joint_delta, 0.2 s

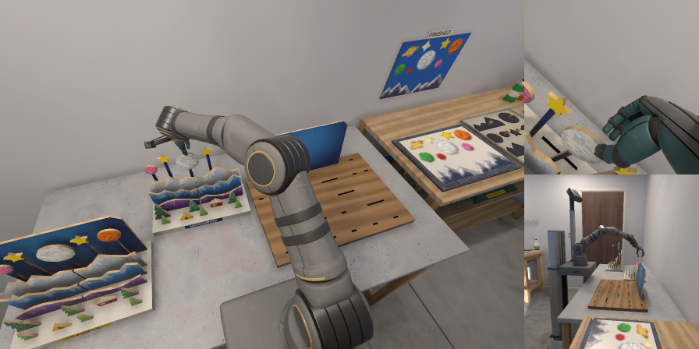R joints -2 46 35 68 -59 47 56, 635 197 226, 2 -1 -100, 100 -6 2, 16, tips 12 25 104, 17 54 105, 3 54 105. Torso joints 591. Base. Head -18 49. Camera 14 135 760, 62 -20 -75, -31 -95 0

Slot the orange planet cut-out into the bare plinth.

R583457538546536493432501t500501500i500500500m500500500 B500500500
